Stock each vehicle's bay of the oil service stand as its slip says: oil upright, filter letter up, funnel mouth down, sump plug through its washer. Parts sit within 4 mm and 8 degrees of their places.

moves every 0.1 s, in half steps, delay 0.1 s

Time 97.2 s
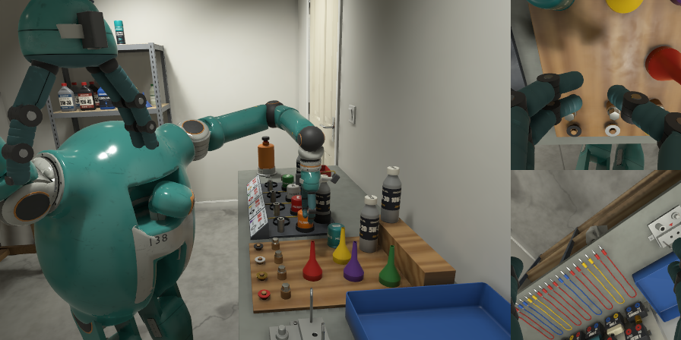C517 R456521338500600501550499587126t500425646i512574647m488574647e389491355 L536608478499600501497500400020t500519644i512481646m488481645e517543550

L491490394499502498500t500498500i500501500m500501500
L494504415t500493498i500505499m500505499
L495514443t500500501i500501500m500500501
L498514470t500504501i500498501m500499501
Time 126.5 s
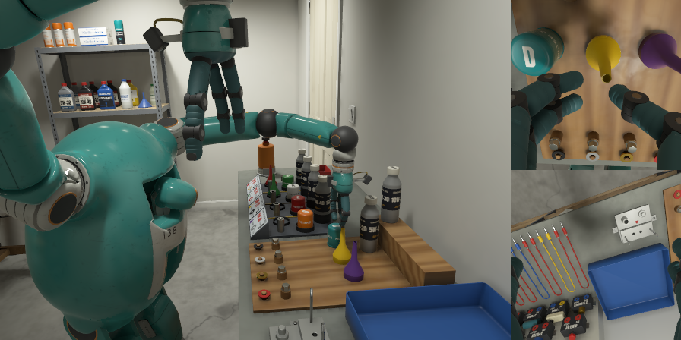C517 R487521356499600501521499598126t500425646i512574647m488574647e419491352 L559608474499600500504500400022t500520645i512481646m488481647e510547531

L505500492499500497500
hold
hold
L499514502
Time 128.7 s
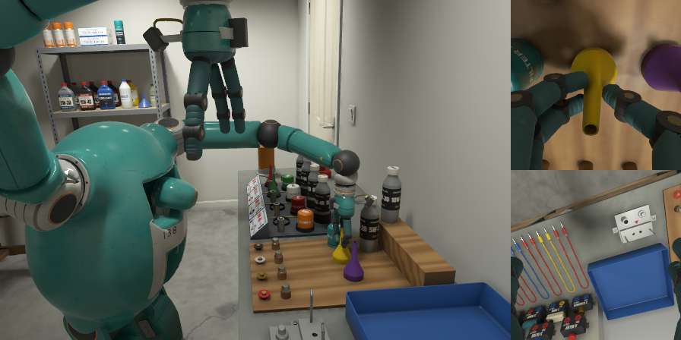C517 R487521356499600501521499598126t500425646i512574647m488574647e419491352 L560624472500600500504500400009t500513645i512486646m488488647e511555527

Lt500498499i500501500m500502499
Lt500494497i500503498m500504497
Lt500489496i500504498m500505497
L500496500t500491496i500505498
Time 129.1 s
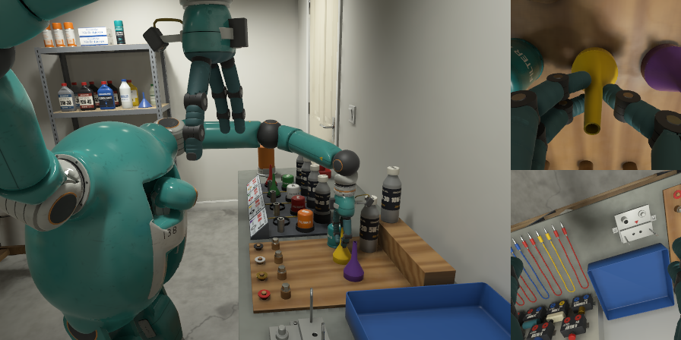C517 R487521356499600501521499598126t500425646i512574647m488574647e419491352 L560624472500600500504500400007t500513645i512488646m488490647e511555527

L500472500t500492497i500506498
L500444504
L492420519
L485412538
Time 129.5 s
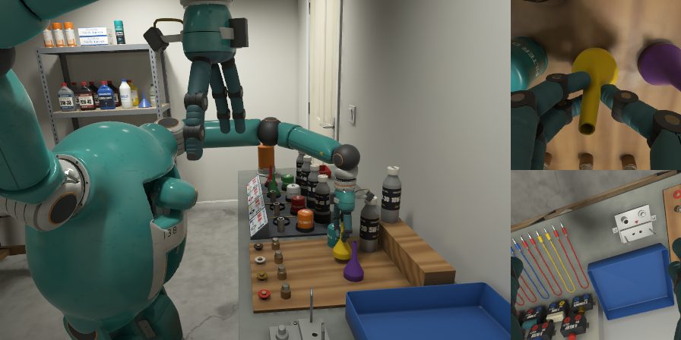C517 R487521356499600501521499598126t500425646i512574647m488574647e419491352 L560618473500600500504500400005t500511645i512487646m488490646e511552528

L476430563500498500500e480454568
L465458584499496502500e471464586
L460480598501494503500
L458490602502494501500
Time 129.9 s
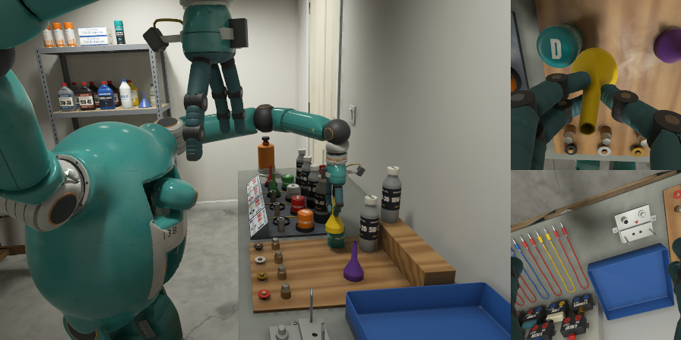C517 R487521356499600501521499598126t500425646i512574647m488574647e419491352 L554604485500600500505500400005t500511645i512487646m488490646e506543542

L456498600500494500500
L458500602500494500500
L458500602
L457500603501496503500
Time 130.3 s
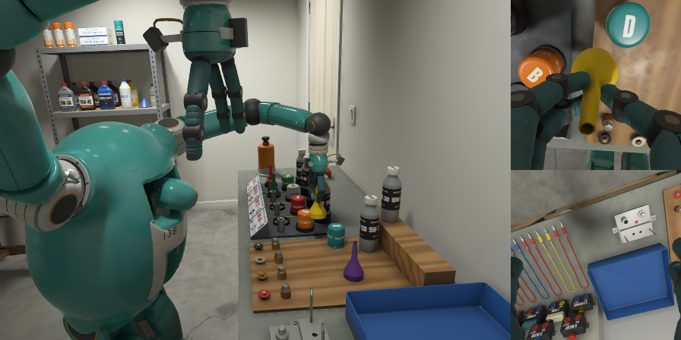C517 R487521356499600501521499598126t500425646i512574647m488574647e419491352 L545602507501600500509500400005t500511645i512487646m488490646e495540562

L458498602501494503500
L457498603500494500500
L457498603500494500500
L458500602502494501500
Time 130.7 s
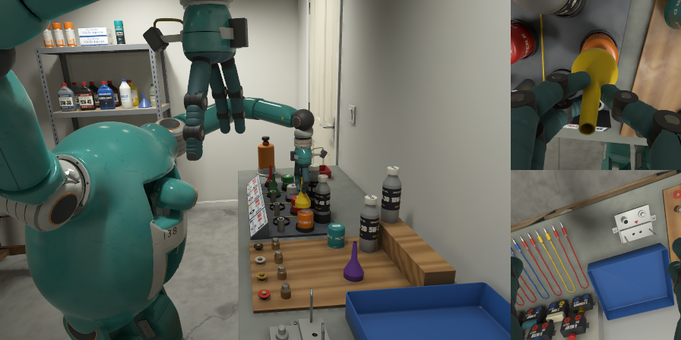C517 R487521356499600501521499598126t500425646i512574647m488574647e419491352 L536602529500600500513500401005t500511645i512487646m488490646e479537576

L458500602502494501500
L458500602499494502500
L457506603499494502500
L458516602502494501500
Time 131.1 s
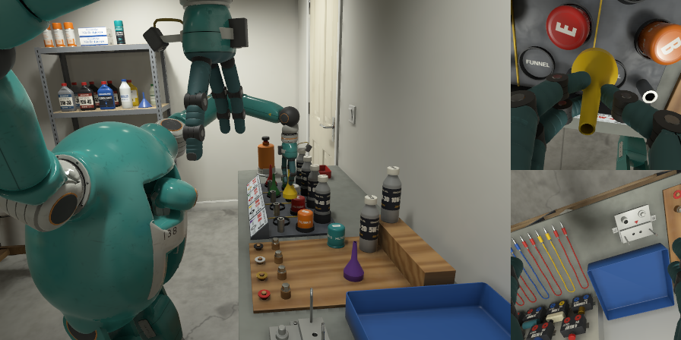C517 R487521356499600501521499598126t500425646i512574647m488574647e419491352 L527602550500600500517500402005t500511645i512487646m488490646e462532585

L463536590
L467554576500498500500
L477560550
L489554524
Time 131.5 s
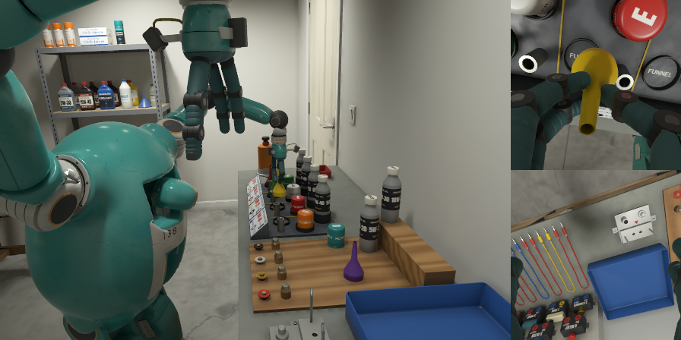C517 R487521356499600501521499598126t500425646i512574647m488574647e419491352 L519609570500600500520500402005t500511645i512487646m488490646e451528588

L498534506
hold
L500500500
hold
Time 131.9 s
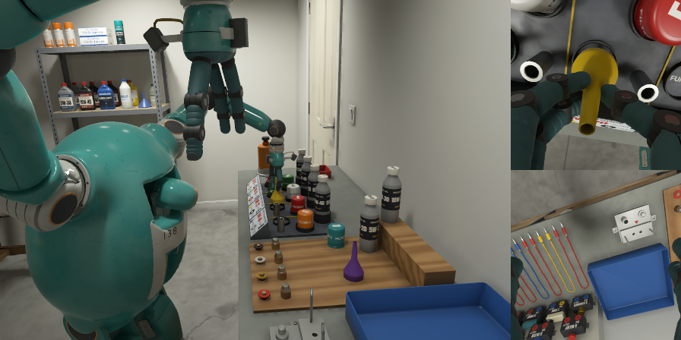C517 R487521356499600501521499598126t500425646i512574647m488574647e419491352 L518617573500600500521500402005t500511645i512487646m488490646e451529588

L500500500
L499510497506500499500
L499520494508500498500
L498526496
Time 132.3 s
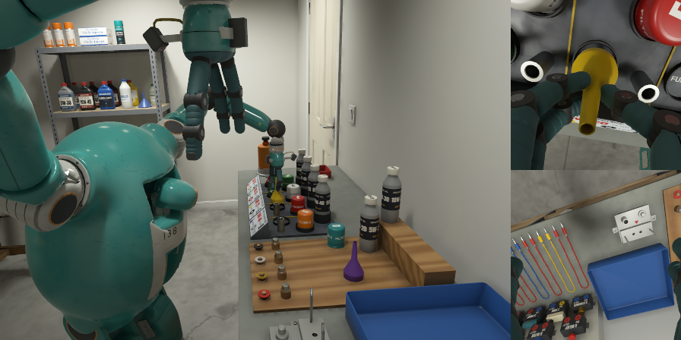C517 R487521356499600501521499598126t500425646i512574647m488574647e419491352 L517618573500600502521502402005t500511645i512487646m488490646e452529588

L498528499
L500524500
L500518500
hold
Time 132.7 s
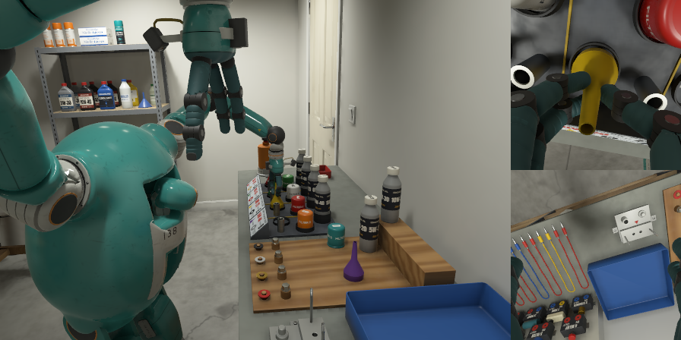C517 R487521356499600501521499598126t500425646i512574647m488574647e419491352 L517623572500600504521504402005t500511645i512487646m488490646e453531588

L500502500
hold
Lt500493497i500507497
Lt500495498i500505498m500504499
Lt500498499i500502499m500501499
Lt500501500i500499500m500499500
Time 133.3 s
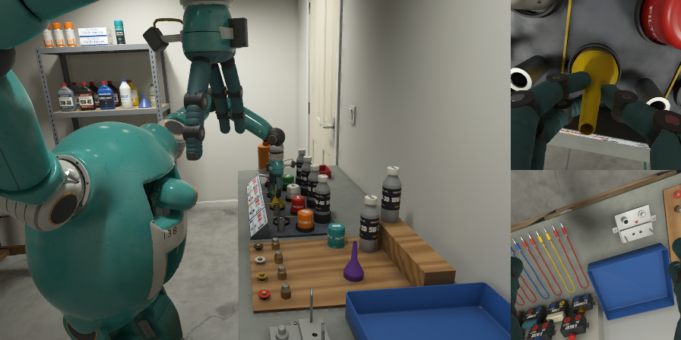C517 R487521356499600501521499598126t500425646i512574647m488574647e419491352 L517624572501600504521504402005t500511645i512488646m488490646e454531588

Lt500502500i500498500m500498500
Lt500503500i500497500m500497500
Lt500504500i500496500m500496500
Lt500506500i500494500m500493500
Li500497500
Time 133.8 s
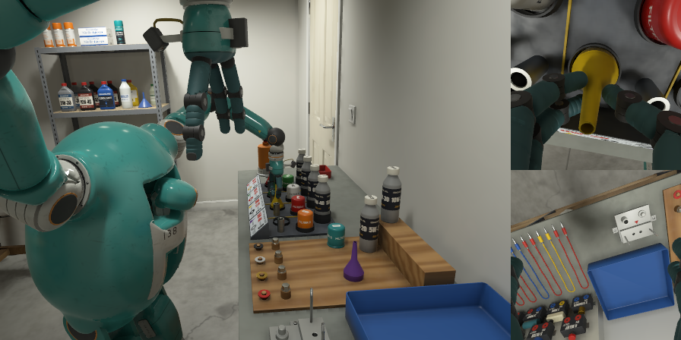C517 R487521356499600501521499598126t500425646i512574647m488574647e419491352 L517624572501600504521504402012t500515645i512484646m488487646e454531588

hold
hold
L500496500
L500476500
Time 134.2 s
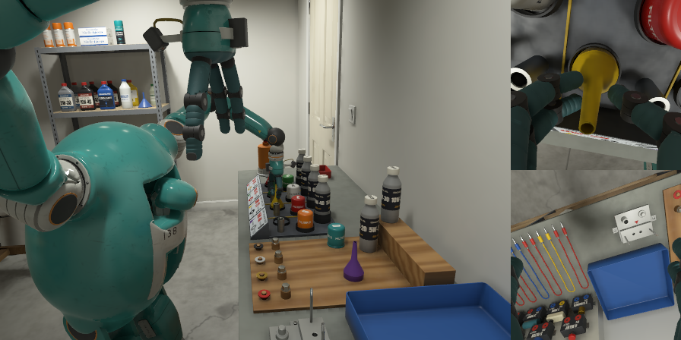C517 R487521356499600501521499598126t500425646i512574647m488574647e419491352 L517624572501600504521504402021t500519645i512481646m488481647e454531588

L500450500t500501500
L503434499
L504432493
L513446465
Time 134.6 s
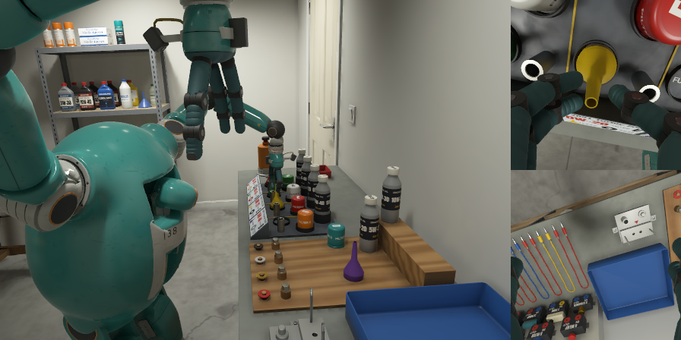C517 R487521356499600501521499598126t500425646i512574647m488574647e419491352 L517615572501600504521504402022t500520645i512481646m488481647e451528588

L524464437500504500500
L534482415499508502500
L539490403499510502500
L538498401500512500500e570522476
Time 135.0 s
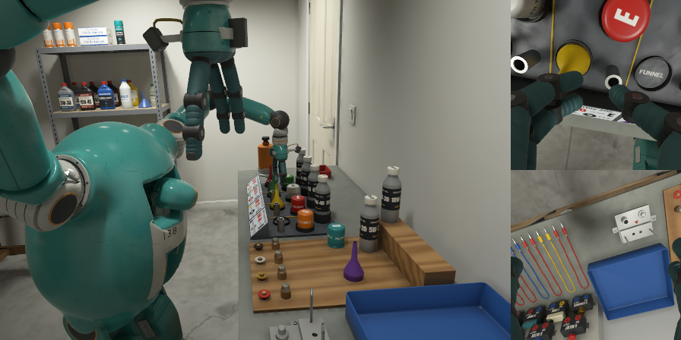C517 R487521356499600501521499598126t500425646i512574647m488574647e419491352 L522607561501600504518504402022t500520645i512481646m488481647e455530587

L537500398498512499500
L537498398498512499500
L537504398499512502500
L540502402500512500500
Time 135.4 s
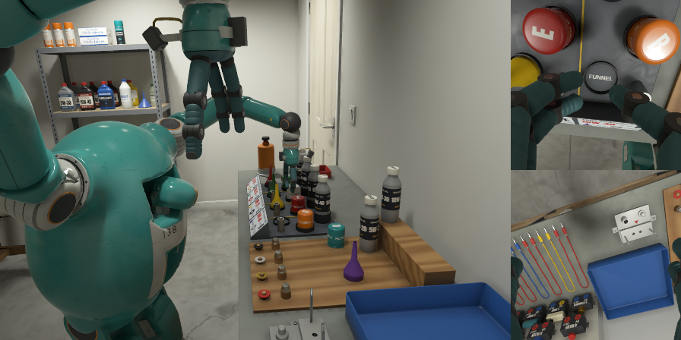C517 R487521356500600501521499598126t500425646i512574647m488574647e419491352 L530606539501600503509503400022t500520645i512481646m488481647e471535581

L538502401498514499500
L536502400497514501500
L536502400497512501500e568514435
L537504398498512499500
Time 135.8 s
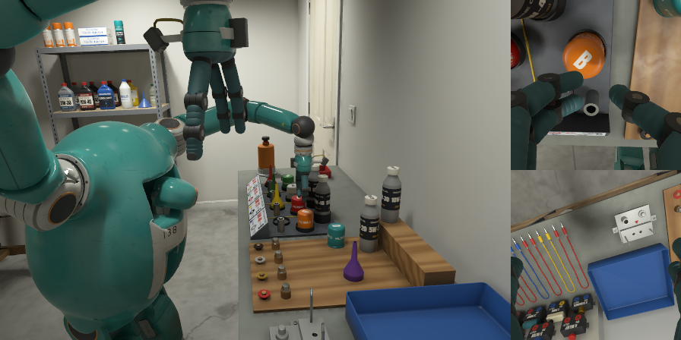C517 R487521356500600501521499598126t500425646i512574647m488574647e419491352 L539606515500600502498502400022t500520645i512481646m488481647e491541566

L538502401498512499500
L535500401500512500500
L536502400500512500500
L536504400498512499500
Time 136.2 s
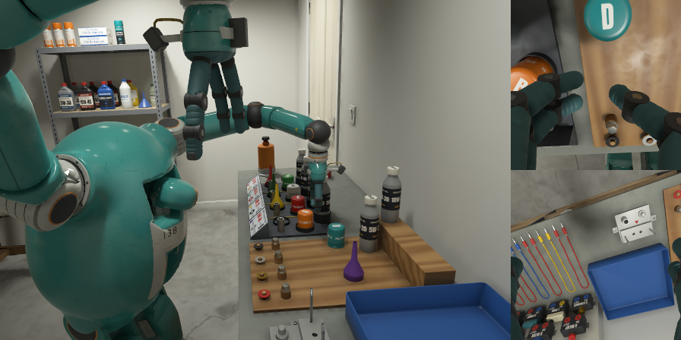C517 R487521356500600501521499598126t500425646i512574647m488574647e419491352 L546607496500600502490502400022t500520645i512481646m488481647e500543554

L538502401498512499500
L538502401497512501500
L536502400497512501500
L535502401500512500500
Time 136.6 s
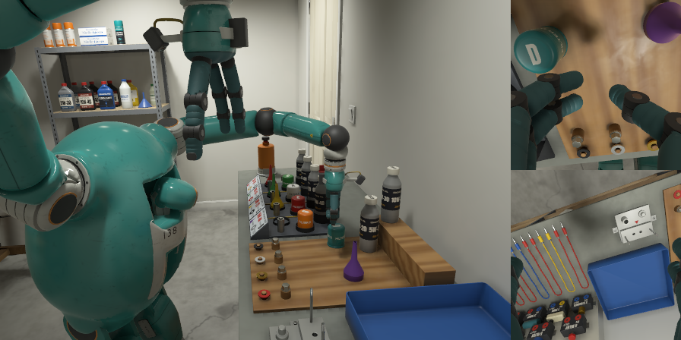C517 R487521356499600501521499598126t500425646i512574647m488574647e419491352 L555607472499600501480500402022t500520645i512481646m488481647e511547528

L535502406501512498500
L529502421498508499500
L520502444
L511500472
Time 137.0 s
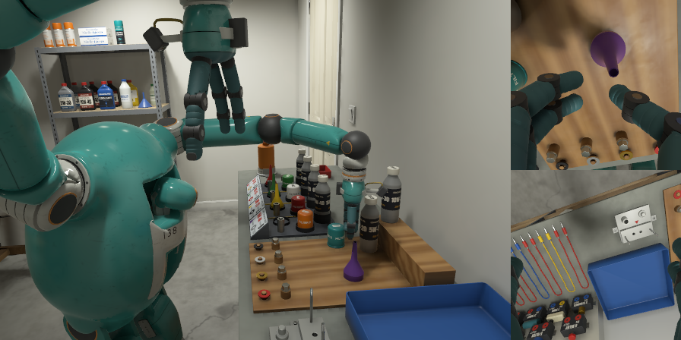C517 R487521356499600501521499598126t500425646i512574647m488574647e419491352 L562608454499600500474500404022t500520645i512481646m488481647e512549507

hold
hold
hold
L498516499
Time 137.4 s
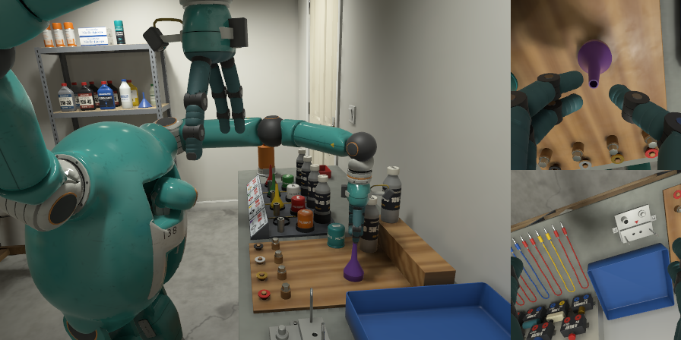C517 R487521356499600501521499598126t500425646i512574647m488574647e419491352 L563607451500600500474500404022t500520645i512481646m488481647e512549506

L498532499
L497544501
L499548502
L500546500
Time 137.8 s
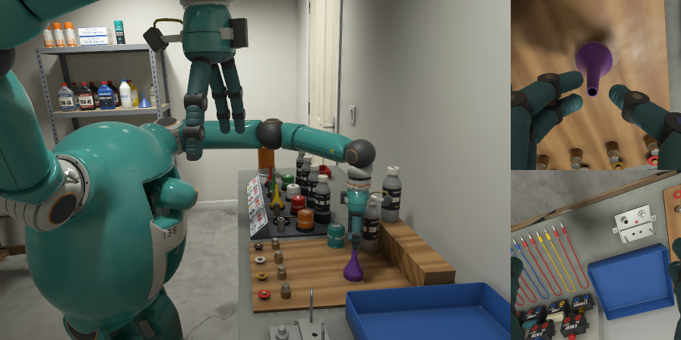C517 R487521356499600501521499598126t500425646i512574647m488574647e419491352 L562613451500600500474500404022t500520645i512481646m488481647e512552506

L500538500
L500532500
L500526500
L500514500
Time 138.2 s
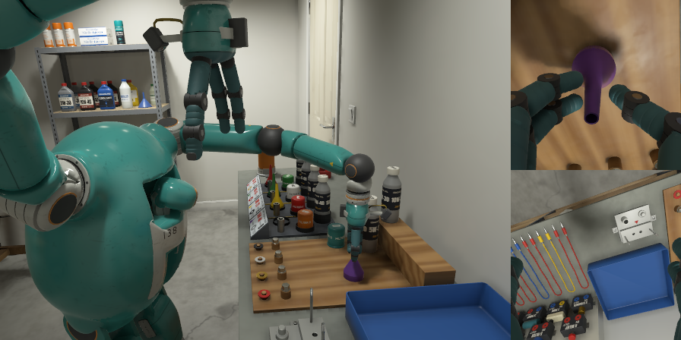C517 R487521356499600501521499598126t500425646i512574647m488574647e419491352 L562622451500600500474500404022t500520645i512481646m488481647e512556505

hold
hold
Lt500497500i500503500m500504500
Lt500496500i500504500m500505500
Lt500496500i500504500m500505500
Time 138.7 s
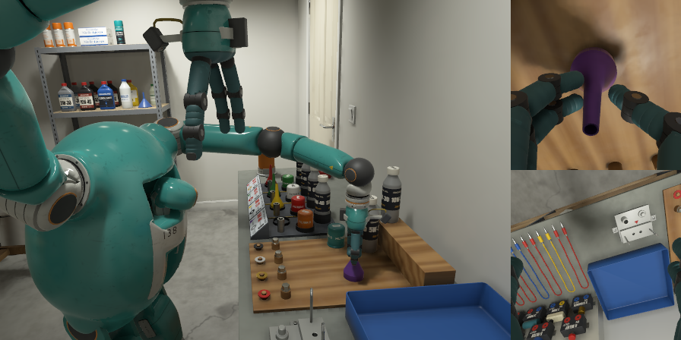C517 R487521356499600501521499598126t500425646i512574647m488574647e419491352 L562624451500600500474500404017t500518645i512483646m488484647e511557505

Lt500496500i500504500m500505500
Lt500496500i500504500m500505500
Lt500496500i500504500m500505500
Lt500496500i500504500m500505500
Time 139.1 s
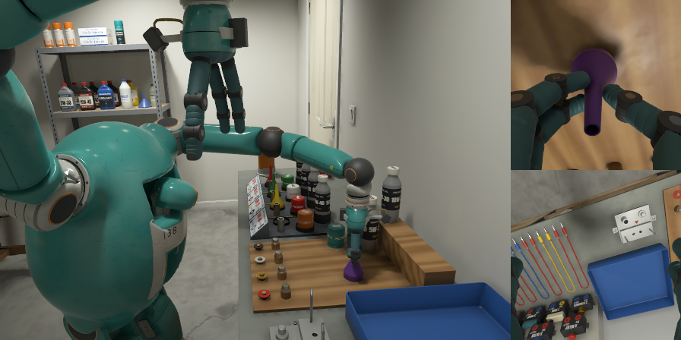C517 R487521356499600501521499598126t500425646i512574647m488574647e419491352 L562624451500600500474500404009t500514645i512487646m488488647e511557505

Lt500501500i500502500m500501500
Lt500497499i500502499m500503499
Lt500494497i500504498m500505497
L499498502t500491496i500505498m500506497
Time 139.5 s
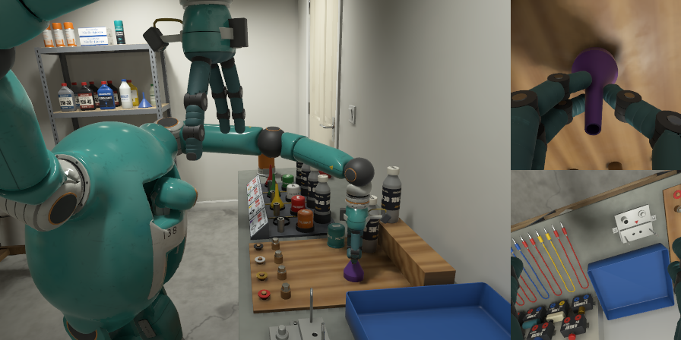C517 R487521356499600501521499598126t500425646i512574647m488574647e419491352 L562624451500600500474500404007t500513645i512488646m488490647e511557505

L494482513i500505498
L486466529t500492497i500506498
L474458555
L463462576500496500500
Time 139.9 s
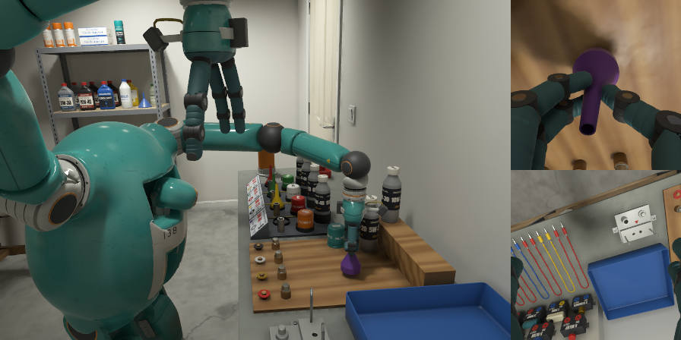C517 R487521356499600501521499598126t500425646i512574647m488574647e419491352 L560619455500600500474500404005t500512645i512489646m488491646e512555510

L458468587
L456472590502494501500
L456476590501494503500
L456478590499494502500
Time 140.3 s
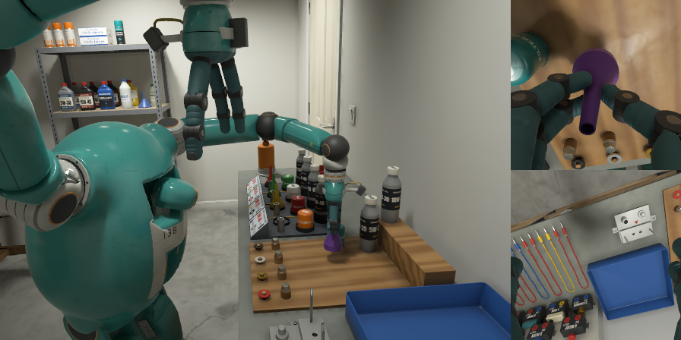C517 R487521356499600501521499598126t500425646i512574647m488574647e419491352 L551612474501600501477501403005t500512645i512488646m488491646e510549533

L456478590e461472594
L456476590502496501500
L456478590502494501500
L456478590499494502500
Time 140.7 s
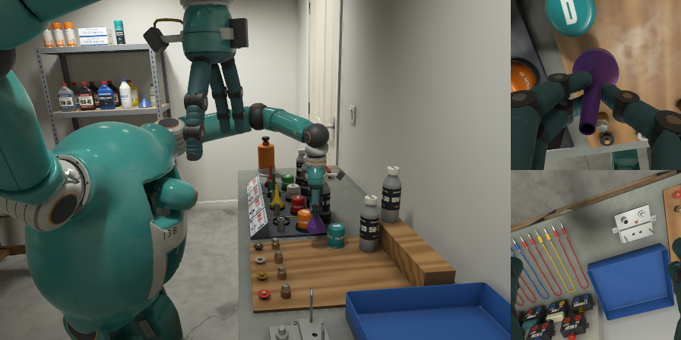C517 R487521356499600501521499598126t500425646i512574647m488574647e419492352 L540607496501600500481501402005t500512645i512488646m488491646e498543557

L456478590499494502500
L456478593502496501500
L455480592502496501500
L455484592502494501500
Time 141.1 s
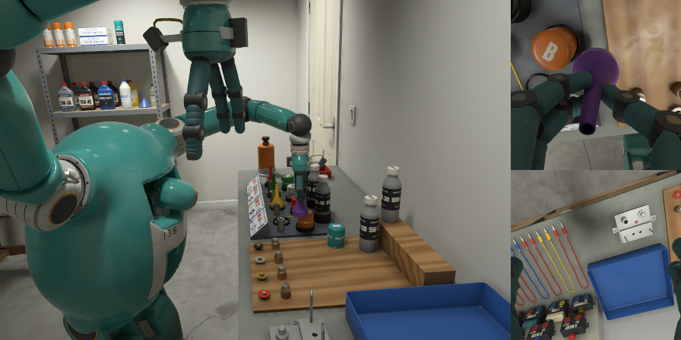C517 R487521356499600501521499598126t500425646i512574647m488574647e419492352 L532603513500600500485500401005t500512645i512488646m488491646e488539570

L456496590500494500500
L457514589499496502500
L464542574501496503500
L472564558
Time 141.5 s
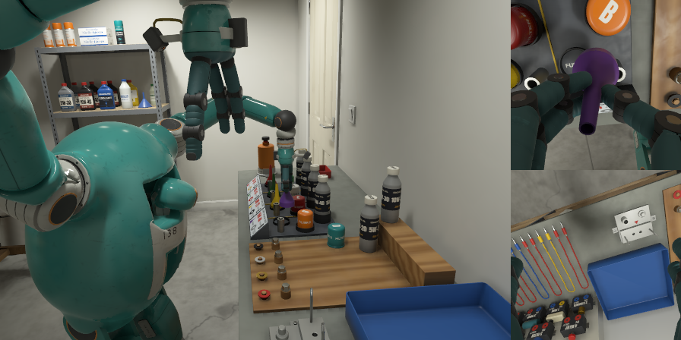C517 R487521356500600501521499598126t500425646i512574647m488574647e419492352 L522604532500600500488500401005t500512645i512488646m488491646e471534582

L484566532
L494554513
L499530502i500507497
L500510500
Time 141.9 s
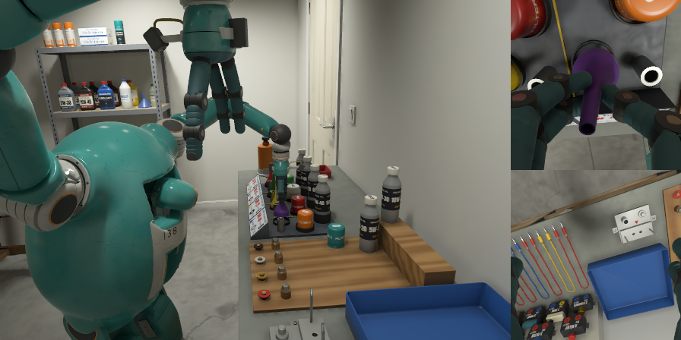C517 R487521356499600501521499598126t500425646i512574647m488574647e419492352 L519617538500600500489500401005t500512645i512488646m488491646e466536584

hold
hold
L497508501506500499500
L496518500508500498500
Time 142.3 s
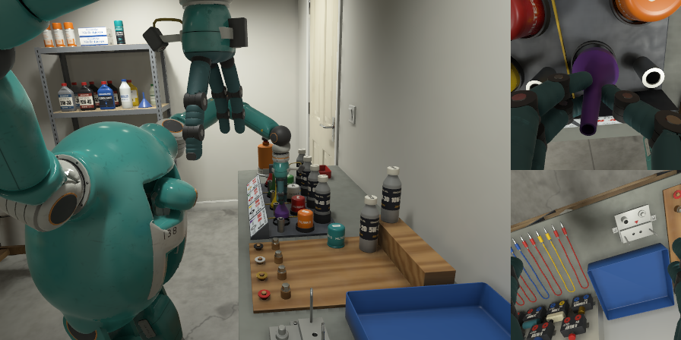C517 R487521356500600501521499598126t500425646i512574647m488574647e419492352 L519617538500600501489501401005t500512645i512489646m488491646e466536584

L496528500
L498530499
L500526500
L500516500
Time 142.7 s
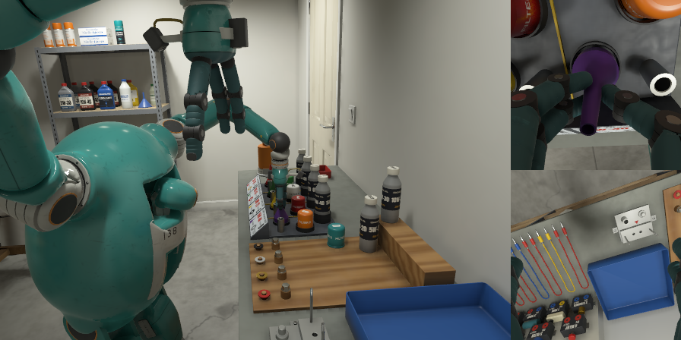C517 R487521356499600501521499598126t500425646i512574647m488574647e419492352 L519623538500600504489504401005t500512645i512489646m488491646e468538584

L500508500
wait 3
Lt500497499i500504499m500502500
Lt500501500i500501500m500501500
Lt500501500i500498500m500499500
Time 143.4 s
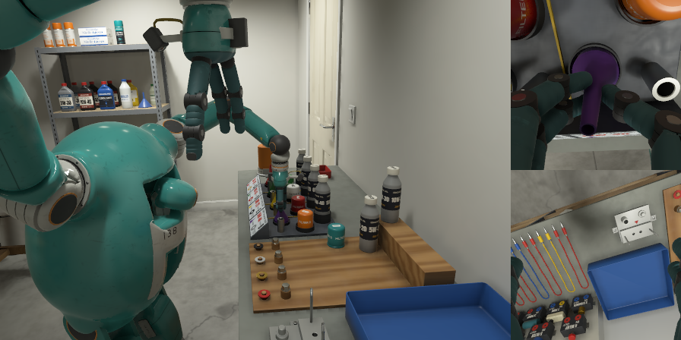C517 R487521356499600501521499598126t500425646i512574647m488574647e419492352 L519624538500600504489504401005t500512645i512488646m488491646e469539584

Lt500502500i500497500m500497500
Lt500503500i500496500m500495500
Lt500508500i500492500m500489500
Lt500512500i500488500m500485500
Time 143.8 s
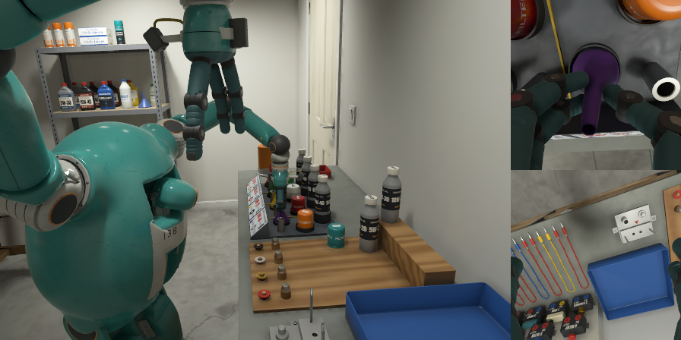C517 R487521356499600501521499598126t500425646i512574647m488574647e419492352 L519624538500600504489504401015t500517645i512484646m488485646e469539584

Lm500488500
Li500494500
Lm500498500
L500486500
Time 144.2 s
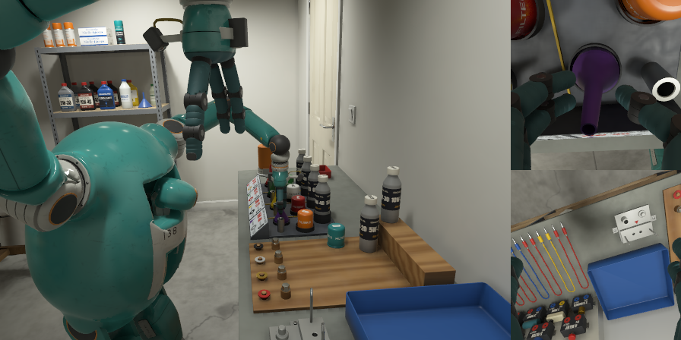C517 R487521356499600501521499598126t500425646i512574647m488574647e419492352 L519624538500600504489504401035t500526645i512474646m488474646e469539584

L500462500
L500440500
L501428498
L497436479
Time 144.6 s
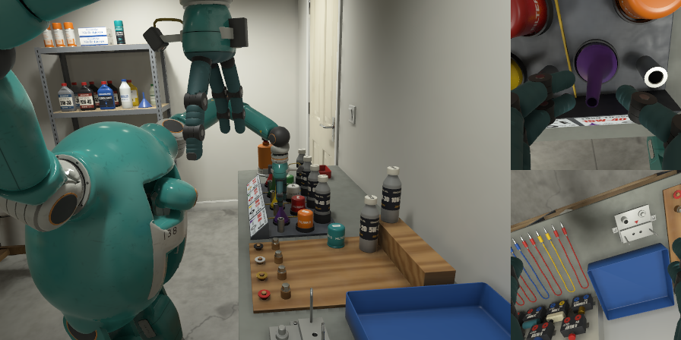C517 R487521356499600501521499598126t500425646i512574647m488574647e419492352 L519615538501600504489504401035t500527645i512474646m488474646e467536584

L490458446e523490486
L482482417500502500500
L481502404500504500500
L480514399
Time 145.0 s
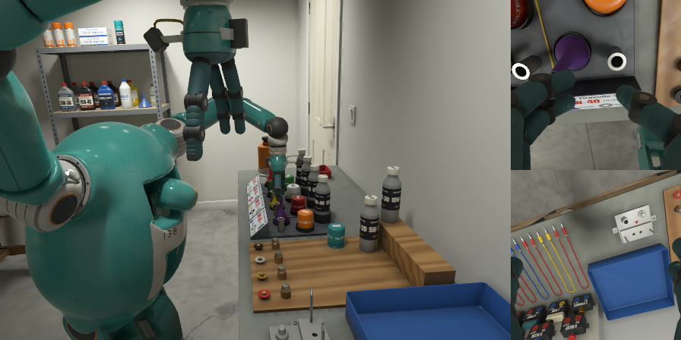C517 R487521356499600501521499598126t500425646i512574647m488574647e419492352 L516608526501600504488504401035t500527645i512474646m488474646e470534582

L478520398499504502500
L479522400497504501500
L478524402
L478526402498502499500e568528432
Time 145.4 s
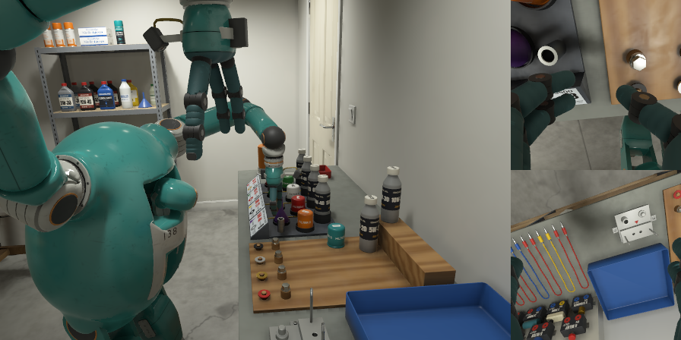C517 R487521356499600501521499598126t500425646i512574647m488574647e419492352 L511612504500600504486504401035t500527645i512474646m488474646e485540573

L477526399498504499500e566528424
L479524400497504501500e562530419
L478526402e556534413
L478526402499502502500e550532408
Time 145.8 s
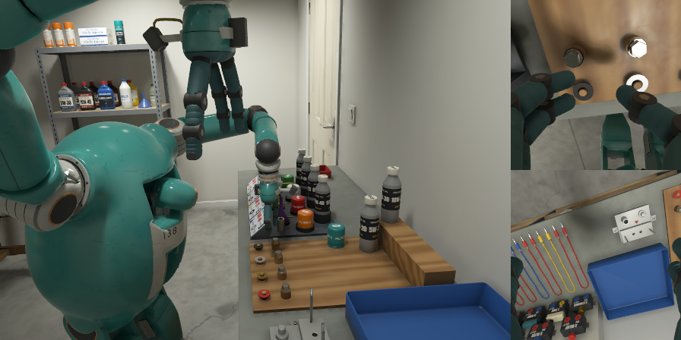C517 R487521356499600501521499598126t500425646i512574647m488574647e419491352 L506618483500600503483503401035t500527645i512474646m488474646e499546557

L479524403498504499500
L476532404
L479536408498502499500
L483536423498502499500
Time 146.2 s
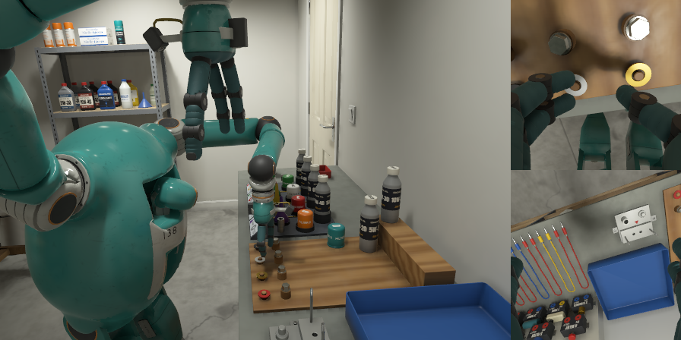C517 R487521356499600501521499598126t500425646i512574647m488574647e419491352 L502624462500600503482503402035t500527645i512474646m488474646e509554536

L488536445
L492530468
hold
hold
